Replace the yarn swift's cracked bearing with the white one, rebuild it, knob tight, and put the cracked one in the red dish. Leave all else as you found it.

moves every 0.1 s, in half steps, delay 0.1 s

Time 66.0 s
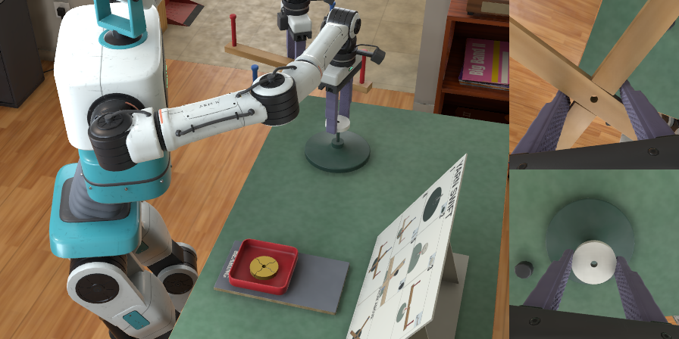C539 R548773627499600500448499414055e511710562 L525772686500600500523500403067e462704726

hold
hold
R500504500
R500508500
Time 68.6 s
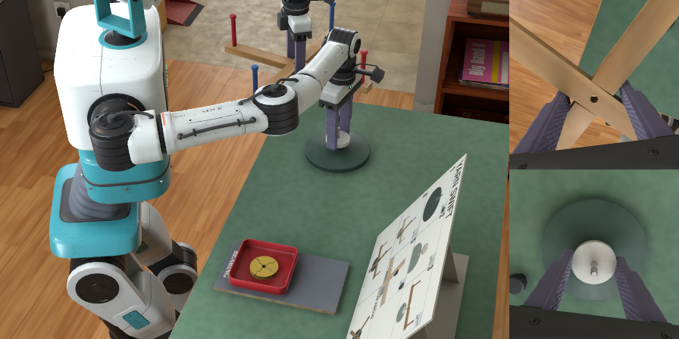C539 R549786628500600500448500414055e511716562 L525772686500600500523500403067e462704726

hold
hold
R500502500500500500525
hold
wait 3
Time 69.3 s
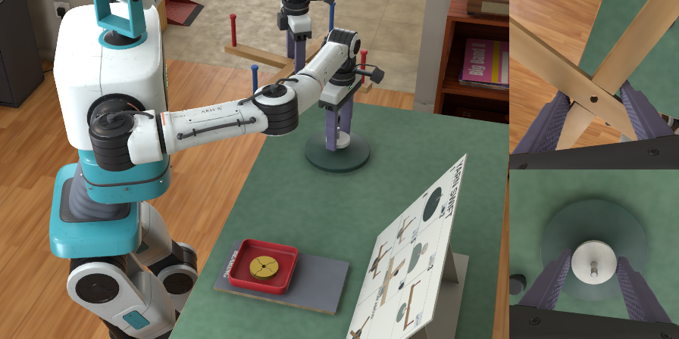C539 R549786628500600500448500414072e511717562 L525772686500600500523500403067e462704726

hold
R498492499
R500478500
R501456498
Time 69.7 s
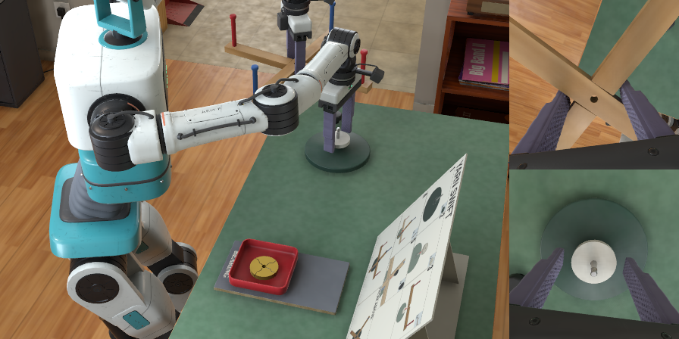C539 R548785628500600500448500414080e511716562 L525772686500600500523500403067e462704726

R499434497500498500500
R490426483500494500500 L505496489
R481432457500490500500 L510496472500504500500
R473444432500484500500 L521498446500508500500
